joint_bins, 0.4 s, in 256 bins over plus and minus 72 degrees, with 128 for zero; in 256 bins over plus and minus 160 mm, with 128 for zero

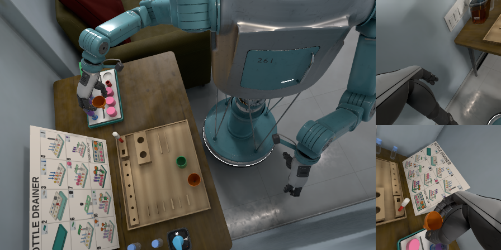R joints -46 24 75 125 56 -74 9, 161 -605 952, 1 -1 -100, 76 -65 1, 42, tips 15 17 125, 24 75 125, 6 74 126. L joints 37 8 -48 107 14 -108 51, 420 37 881, -28 0 -96, -96 0 28, 96, tips 15 12 123, 21 -106 124, 4 -106 125. Torso joints 330. Base. Camera 592 -231 1717, -39 -6 -92, 1 100 -7

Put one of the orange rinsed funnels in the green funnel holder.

124 125 148 99 150 130 89 72 128 128 128 128 128 128 128 128 128 128 128 128 128 128 128 128 255 128 128 128 128 128 128 128 128 128 128 128 128 128
